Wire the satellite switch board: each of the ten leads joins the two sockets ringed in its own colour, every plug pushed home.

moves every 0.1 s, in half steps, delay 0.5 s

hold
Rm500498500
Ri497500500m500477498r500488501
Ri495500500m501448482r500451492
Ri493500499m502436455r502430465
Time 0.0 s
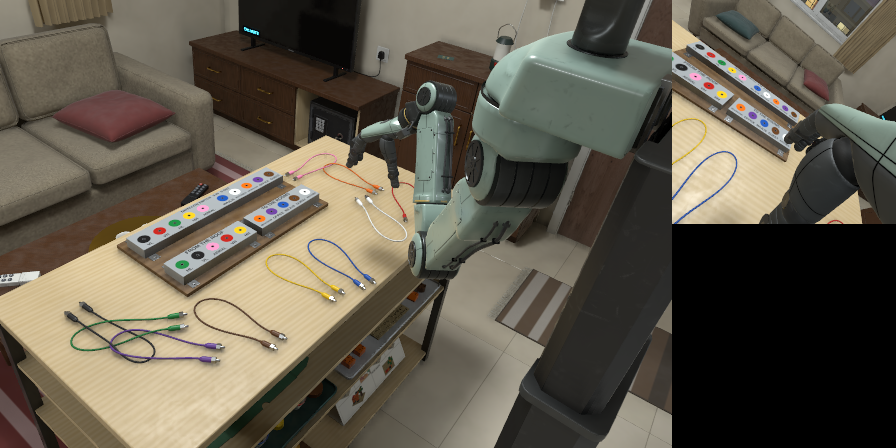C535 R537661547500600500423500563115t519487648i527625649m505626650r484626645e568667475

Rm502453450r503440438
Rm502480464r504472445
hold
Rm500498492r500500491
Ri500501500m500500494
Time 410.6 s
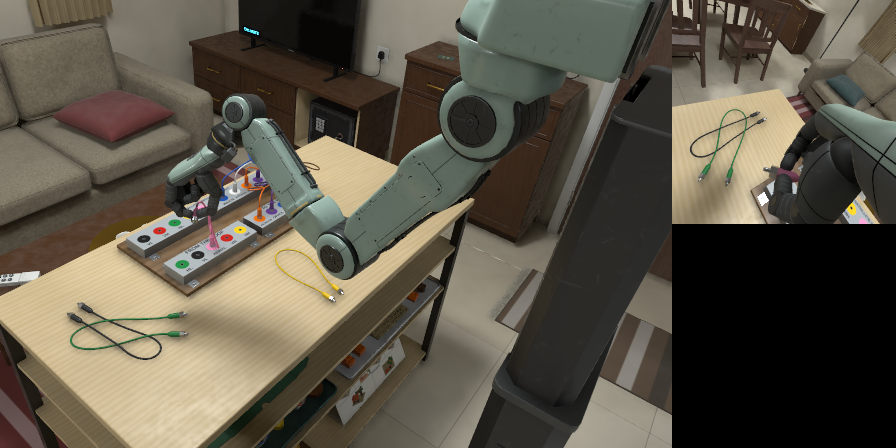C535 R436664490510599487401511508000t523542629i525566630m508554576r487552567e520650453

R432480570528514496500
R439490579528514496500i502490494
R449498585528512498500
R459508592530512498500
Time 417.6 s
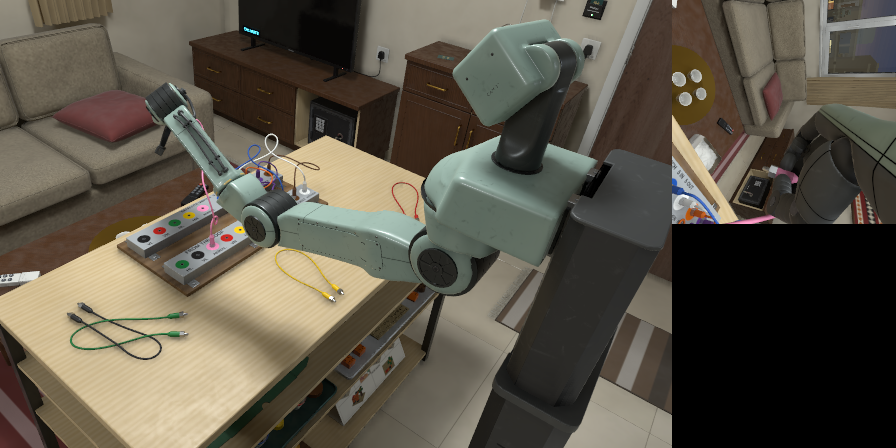C535 R418659573545565561420499560000t524541629i525566631m508555575r487552567e481655476

R499574486512506497500
R499572486512504497500t501507497i502493496
R499564486512502497500t501508496i502492495
R499550490510502497500t500506497i501495498
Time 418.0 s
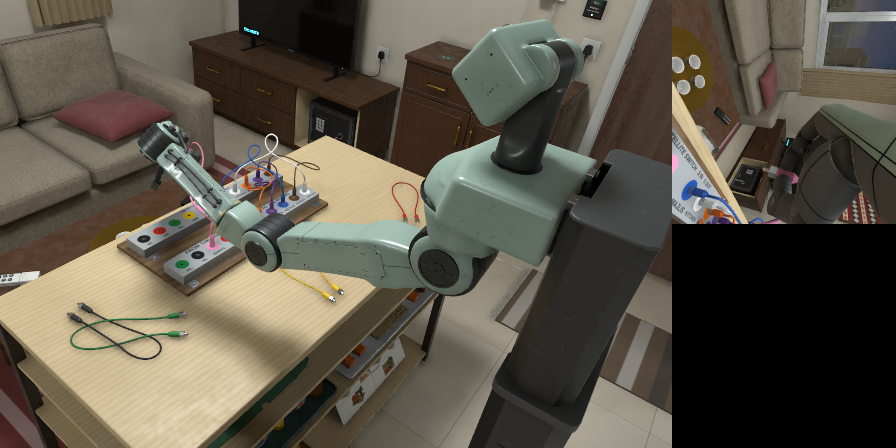C535 R418674570551557565424495564000t523541629i525566630m508555575r487552567e482666470

R500528494t500507497i500494497
Rt500508496i500493496
Rt500507497i501494497
Rt500506498
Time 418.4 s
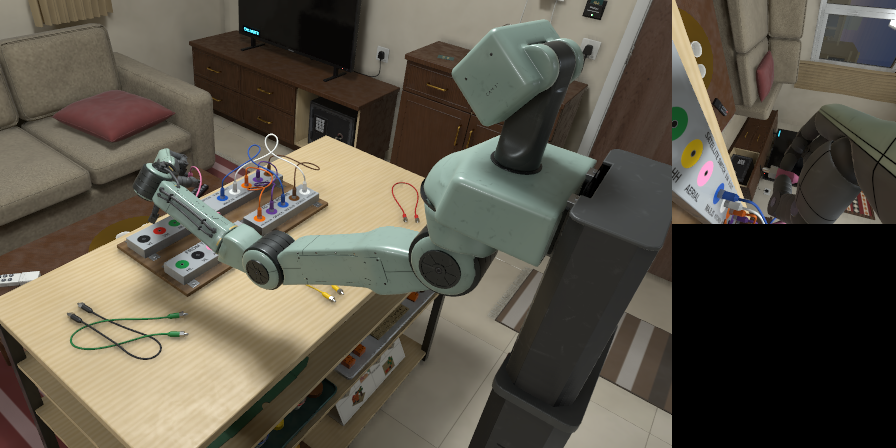C535 R417690567555549568426490567000t523541629i525566630m508555576r487552567e483673465

R500502502i501495498
R506516506
R511528511502500500500i501494497
R517532515
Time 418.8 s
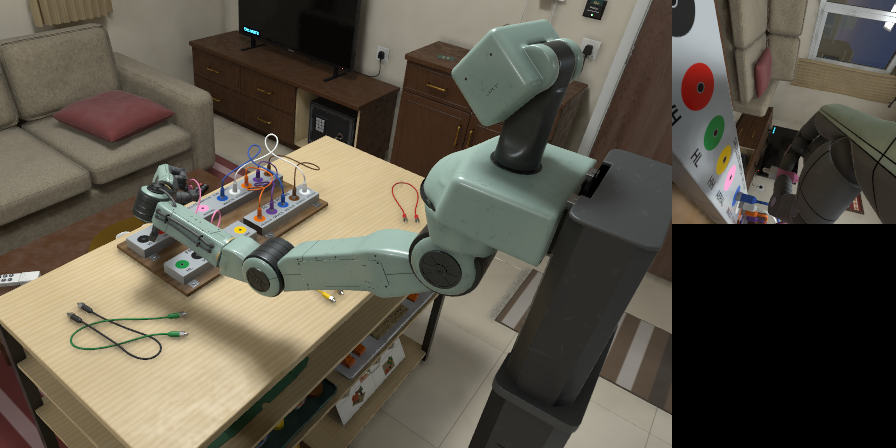C535 R417697565556545570427488567000t522541629i525566631m508555576r487552567e484675463

R521530519502500498500
R521524521
R519516519
R513510513
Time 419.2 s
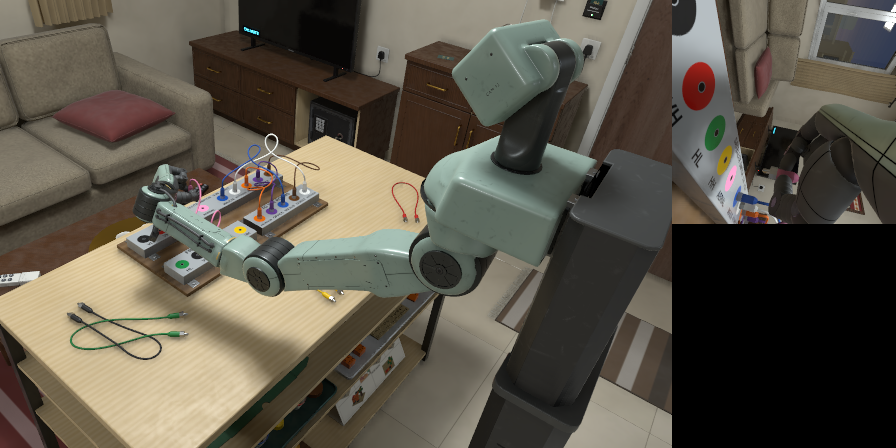C535 R418699566556545569427488567000t522541629i525566631m508555576r487552567e484675464

R508508508
R502508504
R500508500
R500508500
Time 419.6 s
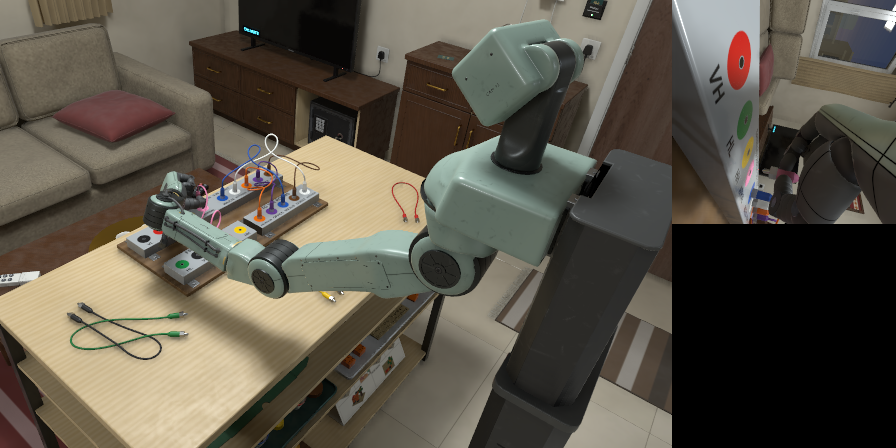C535 R422705570557543570427488567000t522541629i525566631m508555576r487552567e487677465

R500508500
R500506500
R500504500
hold
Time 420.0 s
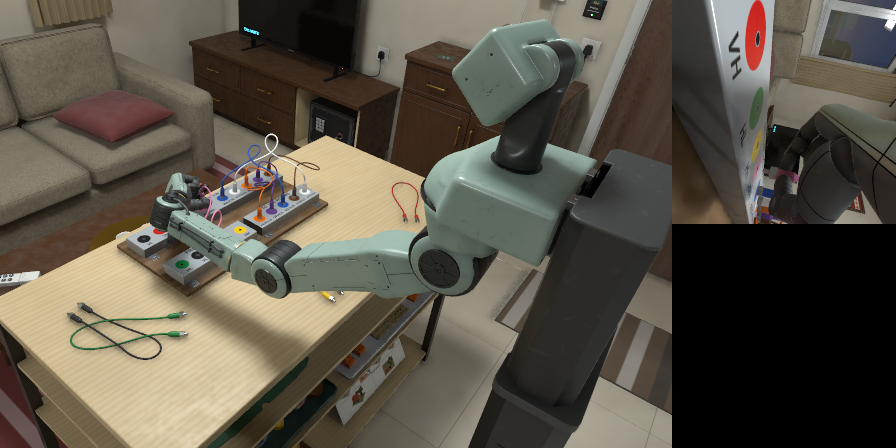C535 R424707572557543570427488567000t522541629i525566631m508555576r487552567e488678466

Rt501508497i501493497
Rt502509496i502492496
Rt502510495i502491495
Rt502513494i502488493
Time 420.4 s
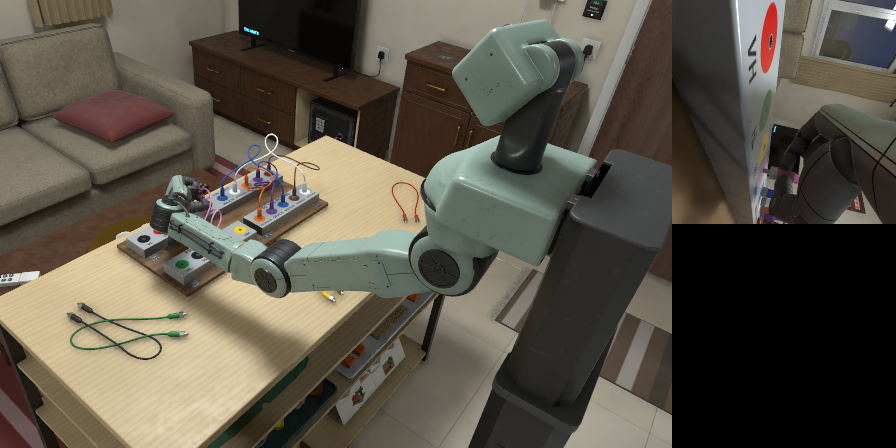C535 R424709572557543570427488567000t522541629i525566631m508555576r487552567e487677466

R502504500t503518491i503483490m500499500r500500501
R502506500t503519490i503483489
R502510500
R502514498
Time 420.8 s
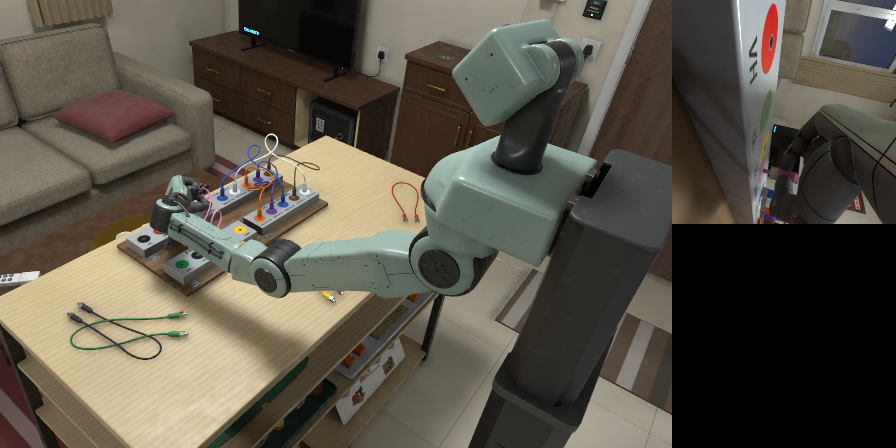C535 R424709572557543570427488567000t521542629i525566631m508555576r487552567e487677466

R502516498i503482489r500500499
hold
hold
R502512502
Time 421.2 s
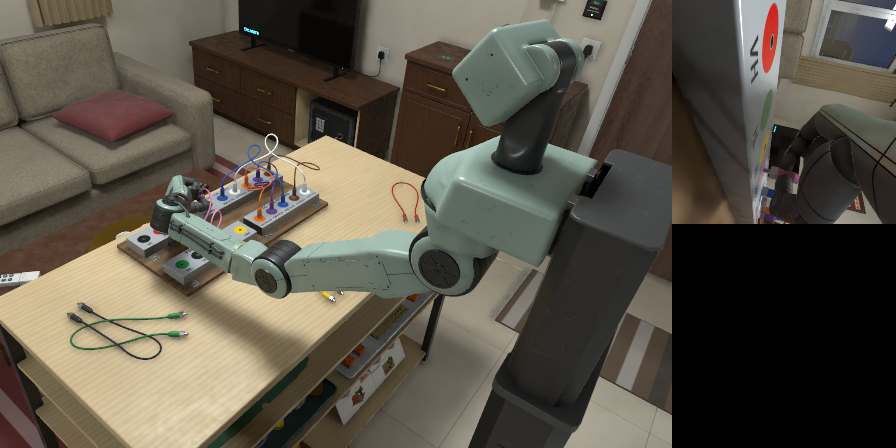C535 R424709572556543570427488567000t521542629i525566631m508554576r487552568e488678466

hold
Rt504520488i504481487
R504514502t504522487i504479486
R506518502
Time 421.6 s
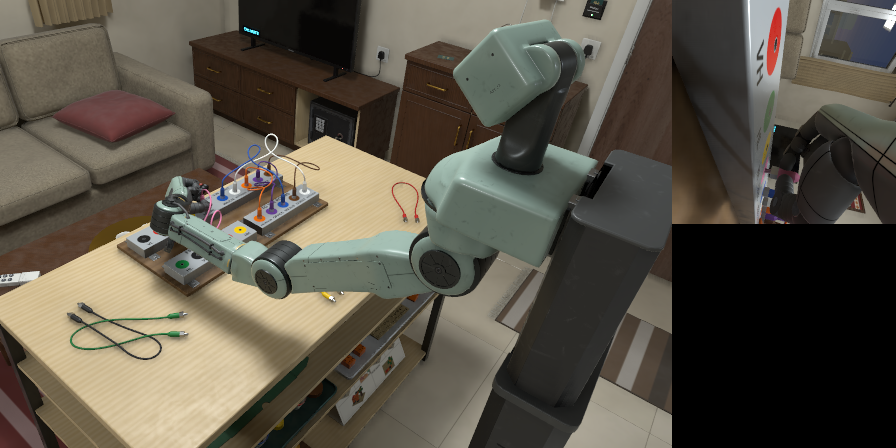C535 R424709571556543570427487567000t521542629i525566631m508554576r487552567e488678466

R506522502
R506526500
R506528500
R506532500
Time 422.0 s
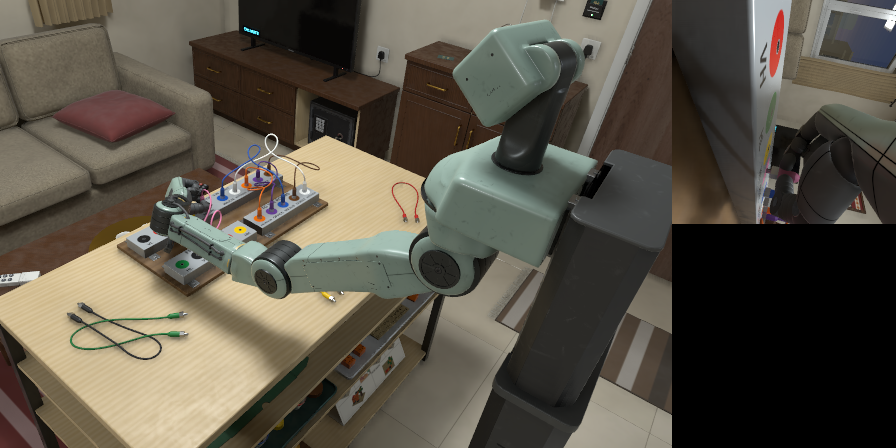C535 R424710571556544570427487567000t521542629i525566631m508554576r487552567e487678466

R506532500
R508532498
hold
R508530500
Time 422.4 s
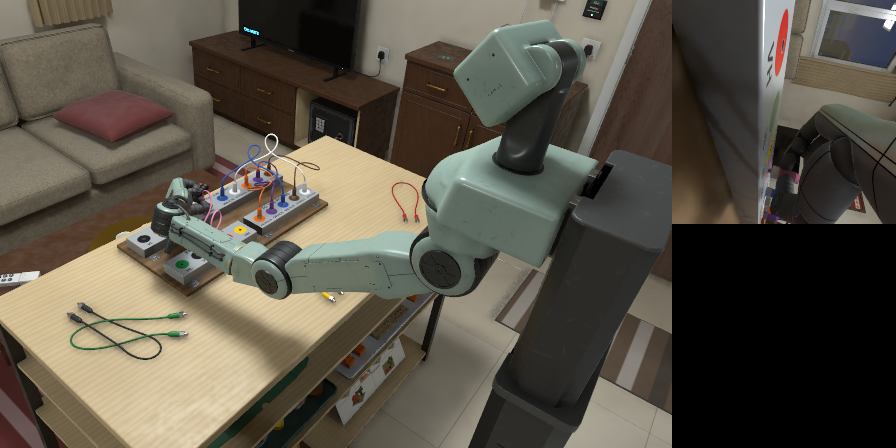C535 R424710571556544570427487567000t520543628i525566631m508554576r487552567e488678466

R508520502
R506510502
R506510502498500498500
R506510502
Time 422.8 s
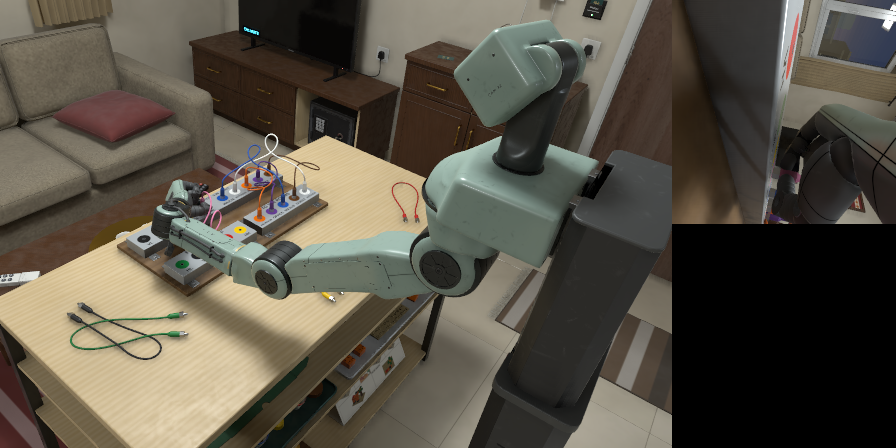C535 R424712571556543571427486566000t519543628i525567632m508554576r487552567e488678466

hold
R506510502
R506508502t505520489i504480487
R504504500t504516492i503483490m500501499
